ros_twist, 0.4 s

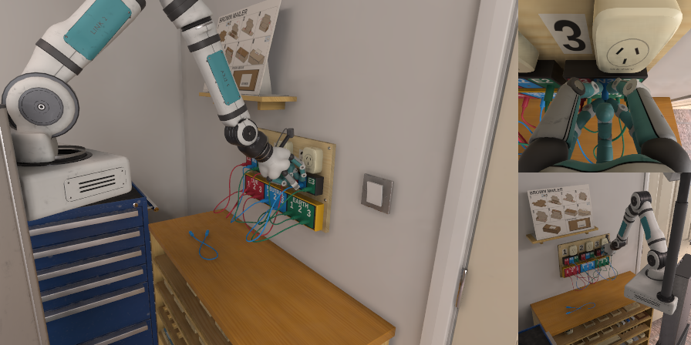R 608 -273 312, 70 -31 -64, -71 -33 -62, 21, tips 0 -18 147, 17 -5 147, -1 16 145, 12 -17 93, -14 6 145. Camera -249 -697 593, 81 53 -26, 55 -84 2

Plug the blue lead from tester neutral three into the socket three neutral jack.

twist: {linear: {x: -0.034, y: 0.014, z: -0.013}, angular: {x: 0.00, y: 0.00, z: 0.00}}
gripper: {position: 0.004}
thumb: {thumb_x: 0.000, thumb_y: 0.000, thumb_z: 0.000}
index: {index_x: 0.000, index_y: 0.000, index_z: 0.000}
middle: {middle_x: 0.000, middle_y: 0.000, middle_z: 0.000}
ring: {ring_x: 0.000, ring_y: 0.000, ring_z: 0.000}
little: {little_x: 0.000, little_y: 0.000, little_z: 0.000}
